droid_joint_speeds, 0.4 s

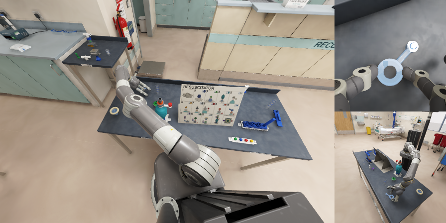R joints -41 84 -61 37 17 77 129, 834 230 25, 29 -33 -90, -70 -71 3, 39, tips 0 -33 175, 30 100 174, 0 30 177, -30 102 173. Torso joints 684. Base. Camera 10 142 782, 55 -12 -82, -21 -98 0

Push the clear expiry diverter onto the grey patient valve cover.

[0.01, -0.04, -0.01, -0.01, -0.03, 0.05, -0.03, 0.84, 0.000, 0.000, 0.000, 0.000, -0.004, 0.003, 0.000, 0.000, 0.000, 0.000, -0.007, 0.004, 0.000, 0.000, 0.000, 0.000]
